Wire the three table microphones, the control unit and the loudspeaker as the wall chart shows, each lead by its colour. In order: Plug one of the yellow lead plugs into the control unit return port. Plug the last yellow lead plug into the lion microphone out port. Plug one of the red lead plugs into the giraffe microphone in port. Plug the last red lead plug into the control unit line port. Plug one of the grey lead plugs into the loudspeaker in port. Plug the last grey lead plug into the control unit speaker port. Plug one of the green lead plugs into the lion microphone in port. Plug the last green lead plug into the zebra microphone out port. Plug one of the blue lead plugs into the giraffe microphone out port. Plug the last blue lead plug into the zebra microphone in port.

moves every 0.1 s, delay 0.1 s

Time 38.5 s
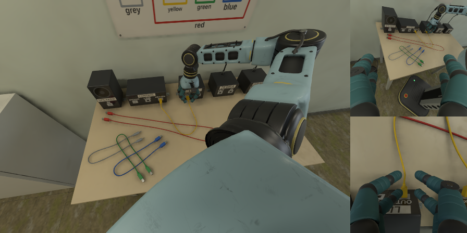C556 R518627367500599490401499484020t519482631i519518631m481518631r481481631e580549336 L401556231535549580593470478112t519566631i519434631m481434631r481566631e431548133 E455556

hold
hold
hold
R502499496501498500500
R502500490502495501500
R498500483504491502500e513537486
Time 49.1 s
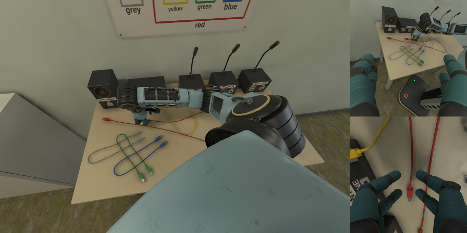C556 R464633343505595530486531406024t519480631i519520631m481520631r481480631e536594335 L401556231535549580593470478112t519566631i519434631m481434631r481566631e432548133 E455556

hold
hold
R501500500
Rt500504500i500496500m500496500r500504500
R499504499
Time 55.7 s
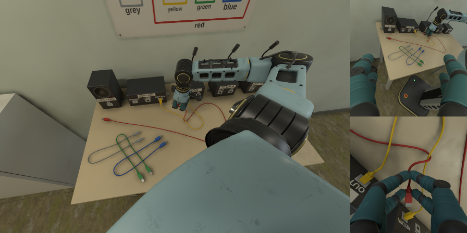C556 R512630356499600508453507412000t519496631i519508632m481512630r481488631e582549335 L401556231535549580593470478112t519566631i519434631m481434631r481566631e431548133 E455556

R546494506501509501500
R556494509501511501500
R563494510502512501500
R567494510502513501500
R567495509501513501500
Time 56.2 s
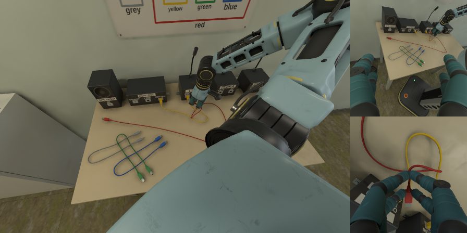C556 R532628359499599510442508419000t518496632i519508631m481512630r481488631e582523328 L401556231535549580593470478112t519566631i519434631m481434631r481566631e431548133 E455556

R567497509500513501500
R566499510499512501500
R566502510498512501500
R566504510497513501500
R567504510496513501500
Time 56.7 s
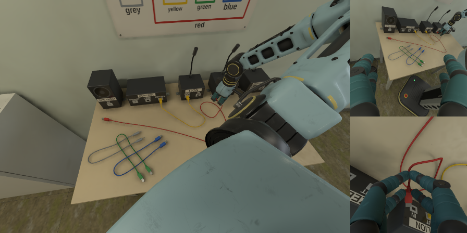C556 R560627364498600510428505431000t518496631i519508631m481512630r481488631e586514316 L401556231535549580593470478112t519566631i519434631m481434631r481566631e431548133 E455556

R567504511496513501500
R566504511496512500500
R566504511496512500500
R566504511496512500500
R566504511496513500500
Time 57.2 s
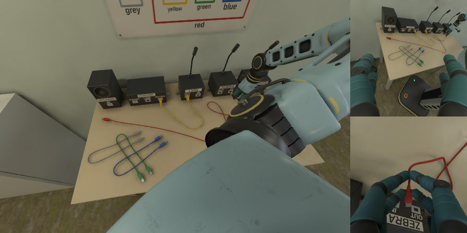C556 R588629368497600504416500446000t518496631i519508631m481512630r481488631e592520312 L401555231535549580593470478112t519566631i519434631m481434631r481566631e431548133 E455556

R565505511496513500500
R565505511496512499500e503525513
R565504511497512499500
R564505513497513499500
R557507514497514499500
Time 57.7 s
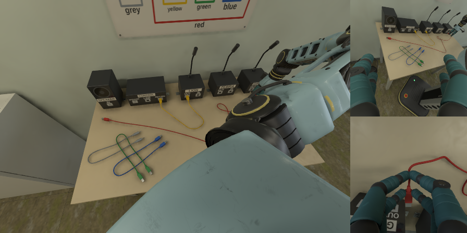C556 R619631374496600498407496464000t518496631i519508632m481512630r481488631e596534316 L400555231535549580593470478112t519566631i519434631m481434631r481566631e431548133 E455556

R545509517497514499500
R527510519497513498500
R512509518498511498500
R502506512
hold
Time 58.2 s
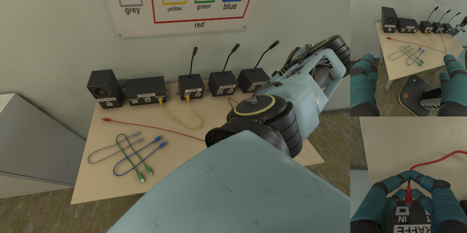C556 R631635380496600495402495480000t519498630i519507631m481512630r481488631e591549325 L400555231535549580593470478112t519566631i519434631m481434631r481566631e431548133 E455556

hold
hold
hold
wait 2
R500499496 B502498500
R500499492 B504495500
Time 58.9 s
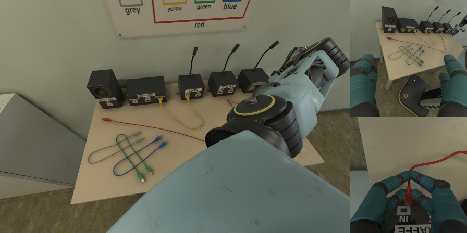C556 R631635381497600495402496481000t519498630i519507631m481512630r481488631e590551327 L401555231535549580593470478112t519566631i519434631m481434631r481566631e431548133 E455556

R499500489 B507493500
R499501487 B508491500
R498500485 B509490500
R499499484 B509490500
R499499484 B509491500
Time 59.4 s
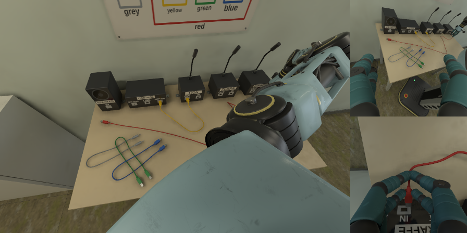C556 R630635376497600495402496481000t519498630i519507631m481512630r481488631e593546323 L401555231535549580593470478112t519566631i519434631m481434631r481566631e431548133 E455556

R499498486 B508492500
R498498489 B506494500
hold
hold
hold
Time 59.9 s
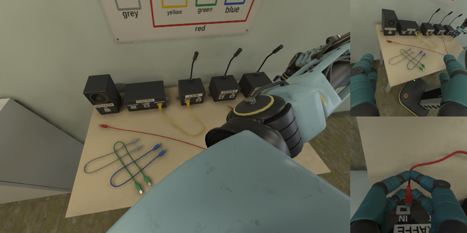C556 R630635371497600495402496481000t519498630i519507631m481512630r481488631e595541319 L401555231535550580593470478112t519566631i519434631m481434631r481566631e431548133 E455556

R500499498
hold
hold
hold
hold
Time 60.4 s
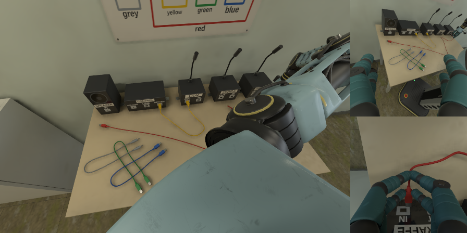C556 R630635371497600495402496481000t519498630i519507631m481512630r481488631e595541319 L401555231535549580593470478112t519566631i519434631m481434631r481566631e431548133 E455556

hold
R501499500
R502498501
R503498502500501499500
R504498503e501505499
R504498503499501499500
R504498503
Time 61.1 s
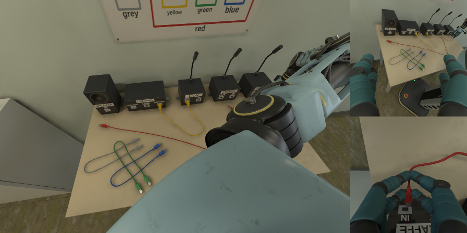C556 R631635372497600495402497482000t519498630i519507631m481512630r481488631e595543320 L401555231535549580593470478112t519566631i519434631m481434631r481566631e431548133 E455556

R503498504
R501499505
R499499506
R499499506
R498499506
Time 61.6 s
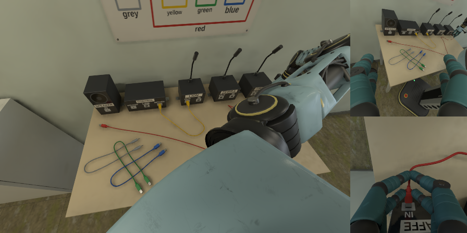C556 R632634374498600494402497482000t519498630i519507631m481512630r481488631e594545322 L401555231535549580593470478112t519566631i519434631m481434631r481566631e431548133 E455556

R499499507
R498500508
R498500509
R498500509
R498500510
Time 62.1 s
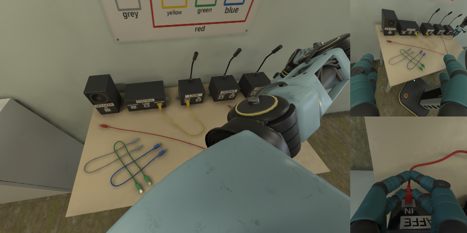C556 R632634376498600493402497482000t519498630i519507631m481512630r481488631e593547324 L400556231535549580593470478112t519566631i519434631m481434631r481566631e431548134 E455556

hold
R497501509
hold
hold
hold
R497501510
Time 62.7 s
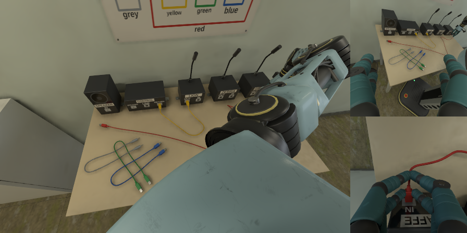C556 R632634378498600493402497482000t519498630i519507631m481512630r481488631e592549326 L400556232535549580593470478112t519566631i519434631m481434631r481566631e431548134 E455556

R497501511
hold
hold
hold
R499500503501500500500
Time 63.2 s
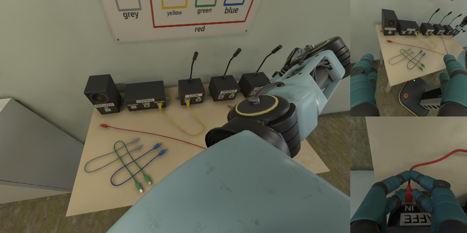C556 R632634379498600493402497482000t519498630i519507631m481512630r481488631e591550327 L400556232535549580593470478112t519566631i519434631m481434631r481566631e431548134 E455556

R500499498500500500500t500527480i500458465m500460470r500540469
R500499497t500518487i500468476m500468479r500532479
Rt500500497i500490493m500488494r500512494
Rt500486501i500508499m500504500r500496500
Rt500484501i500512500m500506500r500494500
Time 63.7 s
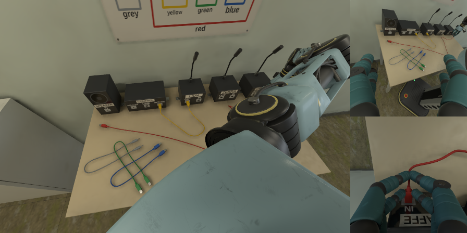C556 R632634377498600492402497482000t519494630i519507630m481513630r481486631e593548324 L401555231535549580593470478112t519566631i519434631m481434631r481566631e431548133 E455556

Rt500486501i500513501m500506500r500494500
Rt500494501i500507501m500505501
Rm500502500r500499500
R500498498t500499500i500502500m500502500r500498500
R498489495m500501500r500499500
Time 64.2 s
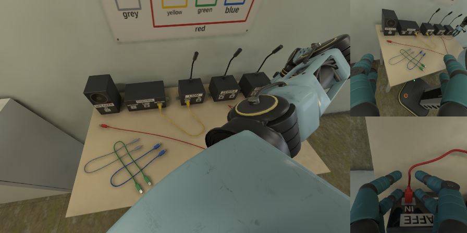C556 R632634377498600493402497482021t519481631i519518631m481519631r481481631e593548324 L401555231535549580593470478112t519566631i519434631m481434631r481566631e431548133 E455556

R494480491500499500500
R481476487500497500500
R466478485501495500500
R450485484501492501500
R439491483501491501500
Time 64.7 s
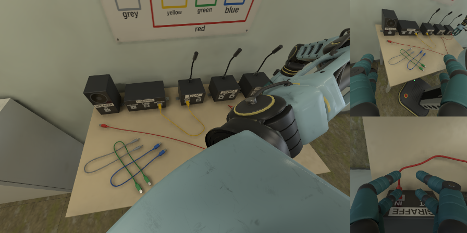C556 R625627373499600493402498479024t519480631i519520631m481520631r481480631e596538317 L400555231535549580593470478112t519566631i519434631m481434631r481566631e431548133 E455556

R434496483500490502500
R432498483500490502500
R432498483500490502500e493477492
R432499482500490502500
R432499482500490501500
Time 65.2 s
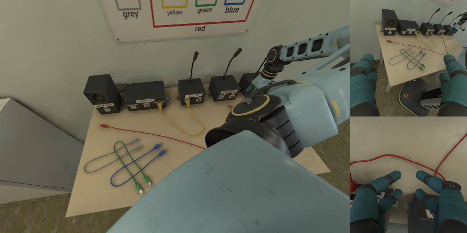C556 R598625366499600494406497465024t519480631i519520631m481520631r481480631e596524309 L401555231535549580593470478112t519566631i519434631m481434631r481566631e431548133 E455556

R432499483500490501500
R432499483500490502500
R432499483500490502500
R432499483500490502500
R433499483500490501500
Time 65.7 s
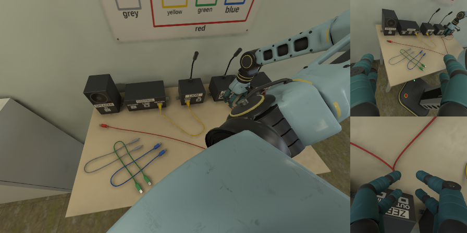C556 R569624359500600495413497451024t519480631i519520631m481520631r481480631e592518310 L401555231535549580593470478112t519566631i519434631m481434631r481566631e431548133 E455556

R433499483500490501500
R433499483500490502500e491508522
R433499484501490502500
R433499484501490502500
R432500484500490501500
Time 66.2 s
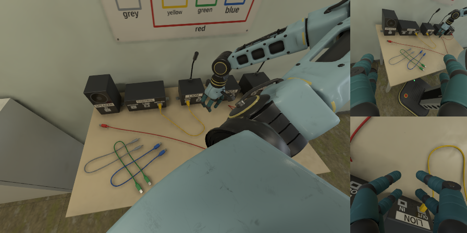C556 R541624352500600496421497439024t519480631i519520631m481520631r481480631e589520318 L401556231535549580593470478112t519566631i519434631m481434631r481566631e431548133 E455556

R433501486500490501500
R433502488500490501500
R433503489501490502500
R433504490501490502500
R433504490501490502500e459614518
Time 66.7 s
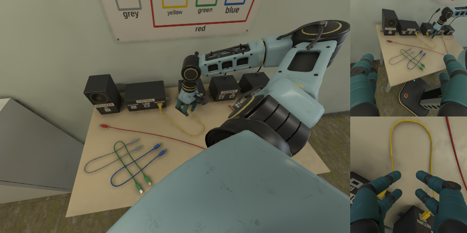C556 R512625346500600496431497427024t519480631i519520631m481520631r481480631e585543332 L401556231535549580593470478112t519566631i519434631m481434631r481566631e431548133 E455556

R433504491501491501500
R431503490502490500500
R431504489502490500500
R431503488502489500500
R432503488502489501500e430520506
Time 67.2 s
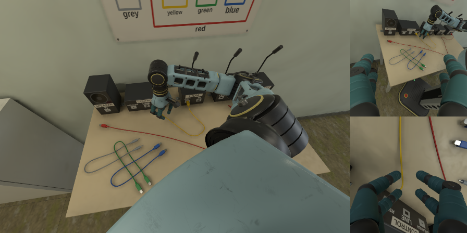C556 R484627342500600497442497419024t519480631i519520631m481520631r481480631e562582338 L401556231535550580593470478112t519566631i519434631m481434631r481566631e431548133 E455556

R432503489502489501500e432507505
R433504490502489501500e433501502
R433504491501489501500
R433504490501489501500
R433504490501489501500
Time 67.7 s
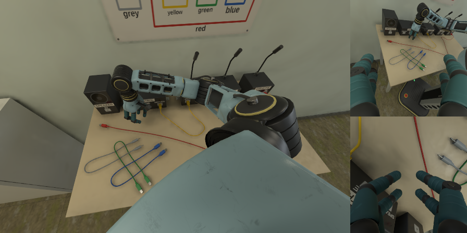C556 R455628338501600497455498411024t519480631i519520631m481520631r481480631e532588339 L401556231535549580593470478112t519566631i519434631m481434631r481566631e432548133 E455556

R433504490502490501500
R434504491502490502500
R439505493502489502500
R447507494502487502500
R463509497502487501500
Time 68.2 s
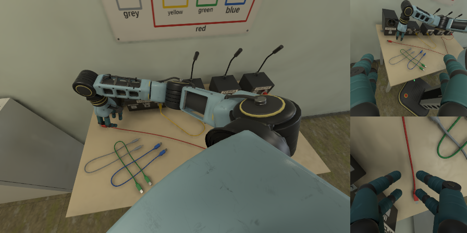C556 R427630334501600498469498405024t519480631i519520631m481520631r481480631e505583331 L401556231535549580593470478112t519566631i519434631m481434631r481566631e432548133 E455556

R479509500502488502500
R492507502502492502500
hold
R501501502501498501500
hold
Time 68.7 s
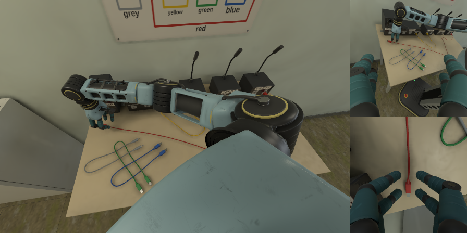C556 R419633333500600500482500402024t519480631i519520631m481520631r481480631e495579325 L401555231535549580593470478112t519566631i519434631m481434631r481566631e432548133 E455556

hold
R500505500t500503500i500497500m500497500r500503500
R499511500t500506498i500491497m500491497r500509497
R497515500t500503500i500497500m500497500r500503500
R497515500500499500500t500508498i500488496m500488496r500512496
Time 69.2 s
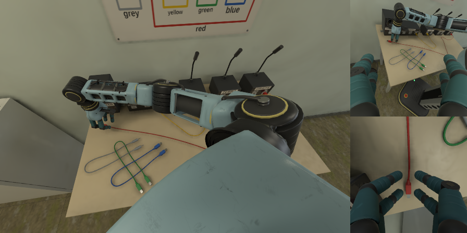C556 R419635333500600500483500402016t519484630i519516630m481516630r481484630e495580325 L401555231535549580593470478112t519566631i519434631m481434631r481566631e432548133 E455556

R498514500t500498501i500502501m500502501r500498501
R500512499t500505499i500492498m500492498r500508498
R501509500t500496501i500506502m500506502r500494502
R501506500
Rt500496501i500506502r500493502
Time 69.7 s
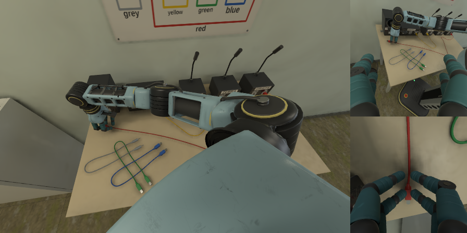C556 R417641333500600500483500401013t519485630i519514630m481514630r481486630e493580322 L401555231535549580593470478112t519566631i519434631m481434631r481566631e432548133 E455556

Rr500495502
Rr500498501
Rt500504500i500496500m500496500r500504500
Rt500503499i500495499m500496499r500505498
Rt500512495i500481492m500481492r500520492
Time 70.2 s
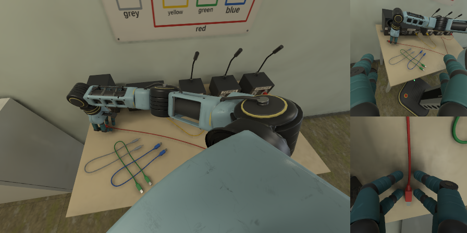C556 R418641333500600500483500401014t519485631i519515631m481515631r481484631e493581322 L401555231535549580593470478112t519566631i519434631m481434631r481566631e432548133 E455556

Rt500503499i500495498m500495498r500506498
Rt500510496i500484492m500483492r500518492
Rt500512495i500482490m500476488r500525487
R501499499
R501498495t500510496i500485492m500478489r500523489
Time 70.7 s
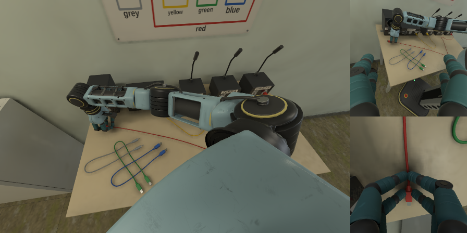C556 R418641333500600500483500401000t519492628i519505627m481511629r481488630e493581322 L401555231535549580593470478112t519566631i519434631m481434631r481566631e432548133 E455556

R500497489t500508496i500486493m500480490r500521490
R499498485t500507497i500488494m500482491r500519491
R499501485i500489495m500483493r500518492
R499502489t500503499i500495497m500488495r500513494
Rt500495501i500505501m500499499r500502499
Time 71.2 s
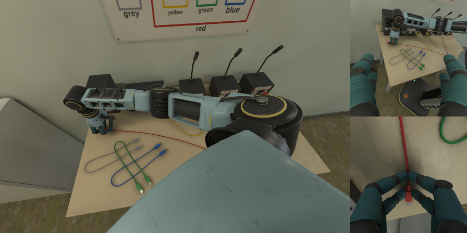C556 R417641329500600500483500401000t519492628i519505628m481512630r481488630e493581321 L401555231535549580593470478112t519566631i519434631m481434631r481566631e432548133 E455556

Rt500489503i500513503m500506501r500494501
Rt500489502i500514503m500507501r500493501
Rt500492502m500507501r500493501
Ri500505501
Rt500499500m500502500r500498500
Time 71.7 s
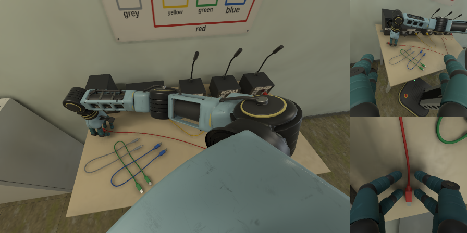C556 R417642328500600500483500401021t519481631i519518631m481518631r481481631e493582321 L401556231535549580593470478112t519566631i519434631m481434631r481566631e432548133 E455556

R502498500t500499500i500501500m500501500r500499500
R502493500
R501488500501500500500
R500485497506500499500
R500485494511500498500
R500488491516500498500
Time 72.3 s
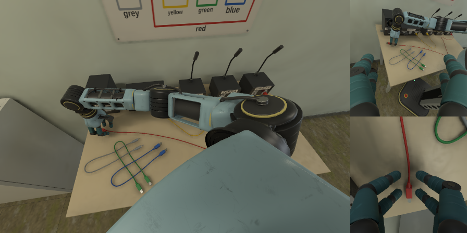C556 R417639328501600502483502401024t519480631i519520631m481520631r481480631e493581321 L401555231535549580593470478112t519566631i519434631m481434631r481566631e432548133 E455556

R500490490519500497500
R500492491519500497500
R500493492516500497500
R500495494511500498500
hold
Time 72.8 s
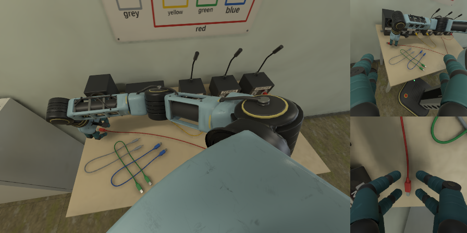C556 R416634325504596526484527405024t519480631i519520631m481520631r481480631e490580319 L401556231535549580593470478112t519566631i519434631m481434631r481566631e432548133 E455556

hold
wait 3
R502500501
hold
hold
R502499500
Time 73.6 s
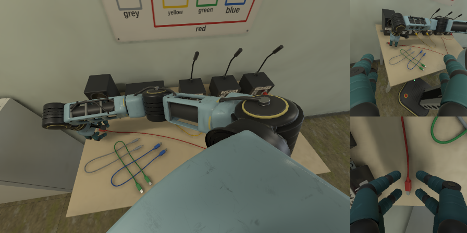C556 R416634324505595531484532406024t519480631i519520631m481520631r481480631e489580318 L401556231535549580593470478112t519566631i519434631m481434631r481566631e432548133 E455556

hold
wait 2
R502504499t500505500i500496500m500495500r500505500
R502507499500499500500
R502511498500498500500t500501500i500499500m500499500r500501500
R501511498500497500500t500506498i500491497m500491497r500510497
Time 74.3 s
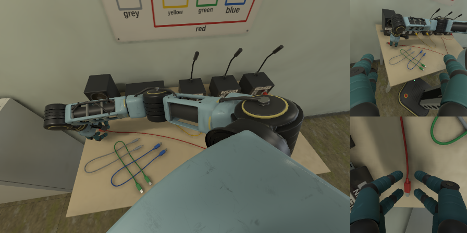C556 R416635324505595531485532406017t519484631i519517631m481516631r481484631e489580318 L401556231535549580593470478112t519566631i519434631m481434631r481566631e432548133 E455556

R501510498t500501500i500500501m500499500r500501500
R501509499t500506498i500493498m500492497r500508497
R501507500t500498501i500502501m500502501r500497501
R501505501
R502503503t500497501m500504502
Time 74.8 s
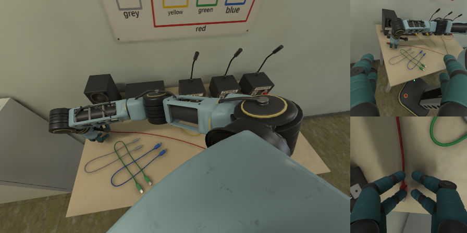C556 R416640324505595531487532406012t519486631i519514630m481513630r481487630e490582317 L401556231535549580593470478112t519566631i519434631m481434631r481566631e432548133 E455556

R502501506i500502501
R503501508
R503501509
R503502509499500500500r500499501
R503501509497500501500r500499501
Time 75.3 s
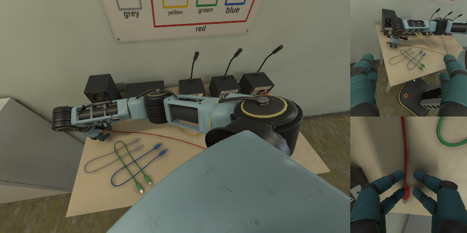C556 R417640326505595531487532406015t519485631i519516631m481515631r481485631e490582317 L401556231535549580593470478112t519566631i519434631m481434631r481566631e432548133 E455556

R502501508495500501500
R502501508492500501500
R502502508490500501500
R503501507487500502500
R502501505486500503500
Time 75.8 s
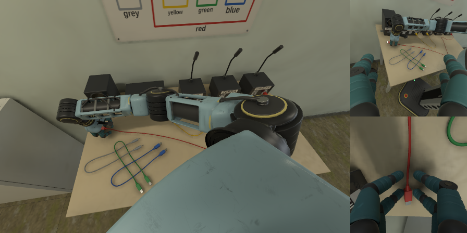C556 R417641329504598522487522403015t519485631i519516631m481515631r481484632e491581319 L401556231535549580593470478112t519566631i519434631m481434631r481566631e432548133 E455556

R502501505486500503500
R502501504487500502500
R502501503489500502500
R501500501492500501500
R501500501496500501500
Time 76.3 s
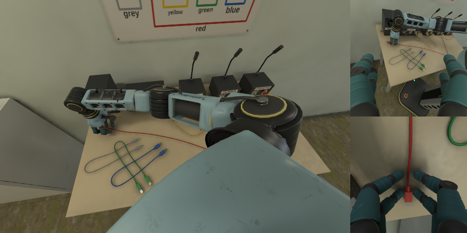C556 R417642331501600503486503401015t519485631i519516631m481515631r481484632e493582321 L401555231535549580593470478112t519566631i519434631m481434631r481566631e432548133 E455556

hold
Rt500505500i500495500m500495500r500506500
hold
Ri500495500m500495500r500506500
Rt500505500i500495500m500500499r500501499
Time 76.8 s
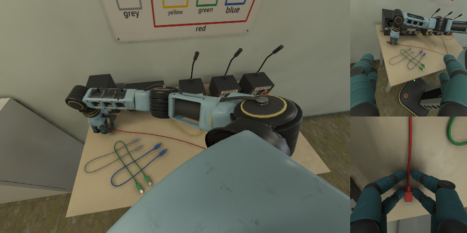C556 R417642331500600501486501401007t519489631i519512631m481514632r481486632e493581321 L401555231535549580593470478112t519566631i519434631m481434631r481566631e432548133 E455556

Rt500505500i500495500m500500499
Rt500505500i500495500
Rt500505500i500495500
Rt500506499i500494499
Rt500505499i500493499
